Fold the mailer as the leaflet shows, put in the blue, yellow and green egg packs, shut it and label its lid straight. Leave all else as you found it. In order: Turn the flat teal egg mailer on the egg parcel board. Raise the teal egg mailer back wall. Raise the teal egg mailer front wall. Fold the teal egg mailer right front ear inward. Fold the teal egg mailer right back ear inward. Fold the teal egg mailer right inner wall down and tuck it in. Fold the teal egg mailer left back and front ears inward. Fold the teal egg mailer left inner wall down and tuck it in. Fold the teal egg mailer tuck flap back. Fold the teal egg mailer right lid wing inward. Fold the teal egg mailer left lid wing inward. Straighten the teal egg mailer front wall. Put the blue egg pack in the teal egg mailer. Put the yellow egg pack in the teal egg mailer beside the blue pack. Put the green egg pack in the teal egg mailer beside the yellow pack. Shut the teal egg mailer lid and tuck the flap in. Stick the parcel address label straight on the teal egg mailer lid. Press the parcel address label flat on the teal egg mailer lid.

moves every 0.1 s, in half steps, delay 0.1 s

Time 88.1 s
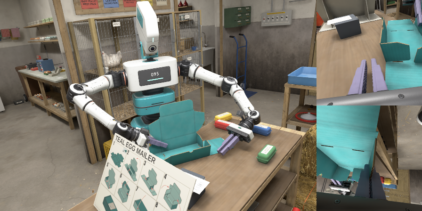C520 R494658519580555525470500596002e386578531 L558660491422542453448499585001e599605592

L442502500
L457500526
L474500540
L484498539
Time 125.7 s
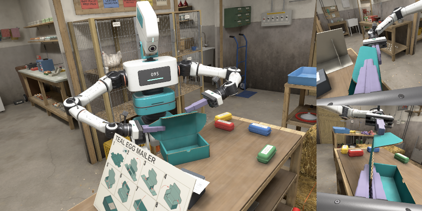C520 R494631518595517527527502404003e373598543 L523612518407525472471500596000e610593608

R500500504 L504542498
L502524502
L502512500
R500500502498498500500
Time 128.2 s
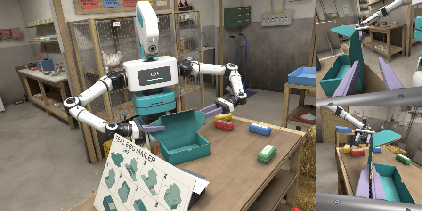C520 R494631519594517529530500405002e373598543 L544631546406517472472500596048e614594636

L502500464
L502500460
L498500458
L490500457
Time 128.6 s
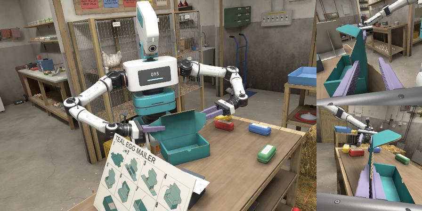C520 R494631518594517528528500404002e373598543 L544631539405517472472500596048e614596630

L482500460
L473500465
L469500469
L469500469500502500491
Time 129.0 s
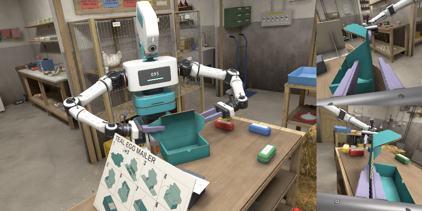C520 R494631519594517528529500404002e373598543 L539631530406517472472500596048e612601621

L471500473e493504469
L468500479500500500484
L465498486
R502500504500496500527 L462498496
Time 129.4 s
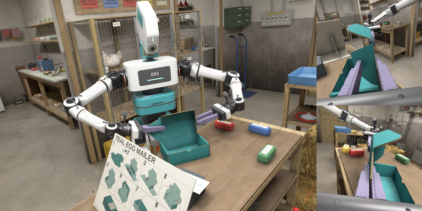C520 R494631519594517528528500404002e372598543 L533631526405517473472500596032e610602616

L472500497
L484502500
R504500502
hold
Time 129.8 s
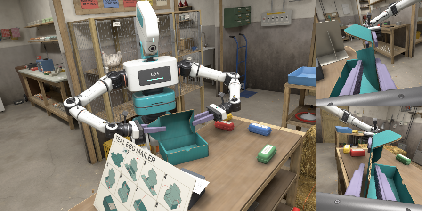C520 R494631519594517529530500405030e373598542 L529631526405517473472500596032e610602615

L502500500
R500500500500500500519
R488500497
R469500491
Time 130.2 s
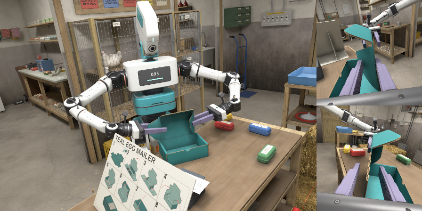C520 R494631519594517530530500405048e373598542 L529631526405517473472500596032e610602615

R445500484500502500500
R426500478
R414500475500502500500
R410500473500502500500
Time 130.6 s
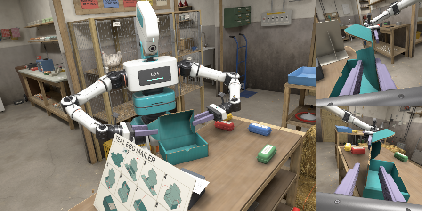C520 R478631515594518528529500404049e366596548 L529631526405517473472500596032e610602615

R424500498
R444500540
R478500560500500500500
R514500556
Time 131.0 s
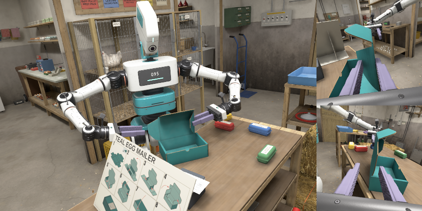C520 R466631519595518527528500404049e360593555 L529631526405517473472500596032e610602615

R536500540e498494502
R540500524
R529500511
hold
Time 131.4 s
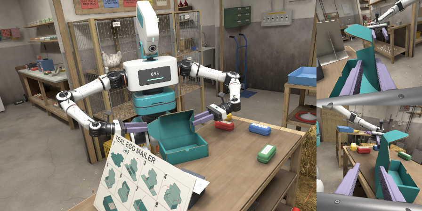C520 R473631526595518527528500404049e358592557 L529631526405517473472500596032e610602615

R502500500
hold
L500500500500500500482
L494500501
L487500505
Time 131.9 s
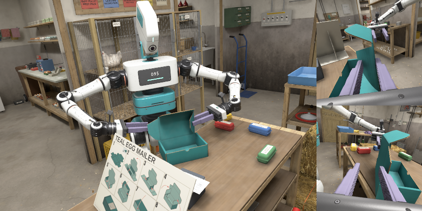C520 R474631527595517527528500404049e359593556 L529631526405517473472500596032e610602615

L483500508
L485500513
L489500509500500500493
L496500504500500500493
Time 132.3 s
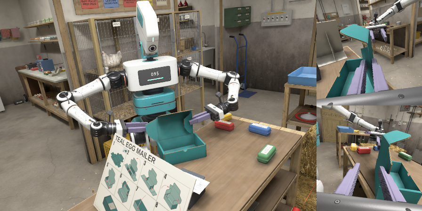C520 R474631527595518527528500404049e359593556 L525631528405517473472500596007e610602616

hold
L500500500500500500495
hold
hold
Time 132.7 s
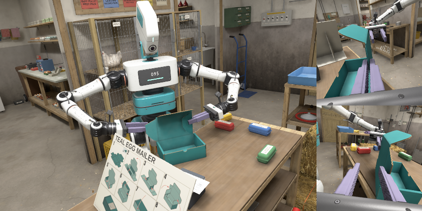C520 R474631527595518527528500404049e359593556 L525631528405517473472500596005e610602616

R505500492
R512500479
R517500470
R522500466
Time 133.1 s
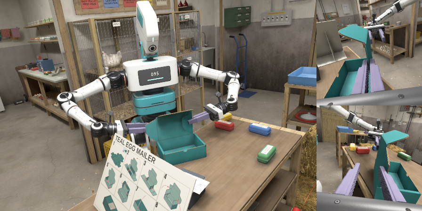C520 R475631524595517528528500404048e360593555 L525631528406517472472500596005e610602616

R526500466
R533500469 L495500506
R538500478
R544500486
